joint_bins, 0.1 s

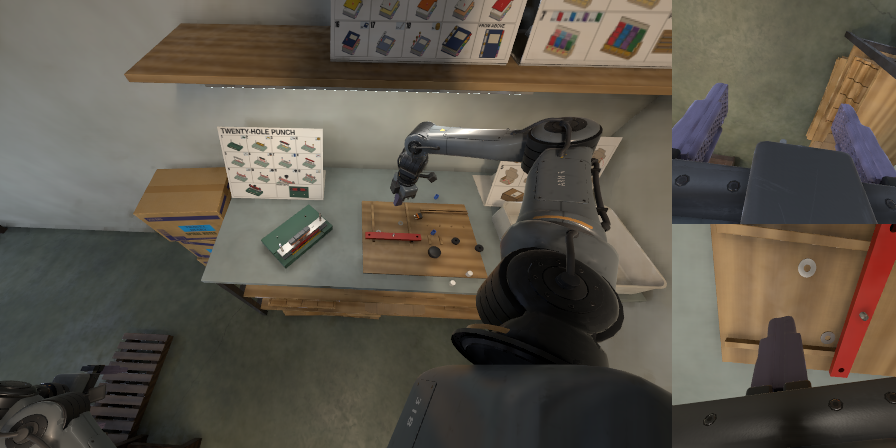R joints 79 93 -103 90 -65 1 38, 308 -633 120, 0 0 -100, -76 65 0, 0. L joints 34 6 -4 74 22 -110 14, 603 303 151, 0 0 -100, 58 -82 0, 94. Torso joints 572. Base. Camera 199 -57 811, 30 -44 -85, -82 -57 0

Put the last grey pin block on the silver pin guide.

126 133 127 126 134 134 121 92 127 128 128 129 128 128 128 255 128 128 128 128
